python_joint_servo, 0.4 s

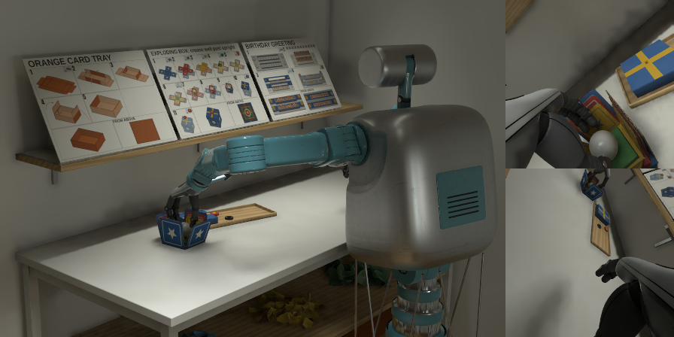R joints 44 37 -21 137 -117 100 172, 416 -165 124, 14 -12 -98, 43 90 -5, 96, tips 15 -27 114, 21 121 115, 4 121 115. L joints 73 98 -78 115 54 -47 56, 449 519 67, 2 1 -100, -93 -37 -2, 47, tips 15 -16 124, 24 -78 125, 7 -78 126. Torso joints 230. Base. Camera -1413 1514 740, 81 -54 -24, -55 -83 1
right.servo_j([0.765, 0.646, -0.375, 2.386, -2.045, 1.753, 3.007])
right.gripper.move(0.096)
right.move_thumb(0.015, -0.027, 0.114)
right.move_index(0.021, 0.121, 0.115)
right.move_middle(0.004, 0.121, 0.115)
left.servo_j([1.267, 1.717, -1.363, 1.999, 0.945, -0.814, 0.978])
left.gripper.move(0.047)
left.move_thumb(0.015, -0.016, 0.124)
left.move_index(0.024, -0.078, 0.125)
left.move_middle(0.007, -0.078, 0.126)
torso.move(0.230)
base.move(0.000, 0.000, 0.000)

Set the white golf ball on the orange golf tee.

right.servo_j([0.765, 0.646, -0.375, 2.387, -2.045, 1.753, 3.008])
right.move_thumb(0.014, -0.028, 0.114)
right.move_middle(0.004, 0.122, 0.116)
left.servo_j([1.385, 1.746, -1.321, 2.023, 1.074, -0.934, 0.865])
left.gripper.move(0.048)
left.move_thumb(0.015, -0.015, 0.124)
